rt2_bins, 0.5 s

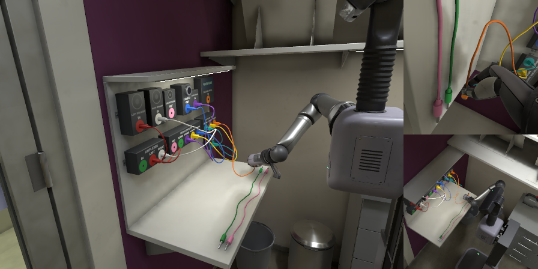R 418 -346 35, 17 -76 -62, 98 22 0, 0, tips 12 31 105, 14 45 106, 5 37 57, -8 35 50. Base. Camera 168 723 534, 42 -86 -30, -90 -43 -4

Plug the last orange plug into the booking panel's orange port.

0 138 100 154 153 99 145 253 128 129 128 128 126 127 128 128 126 128 128 127 128 128 128
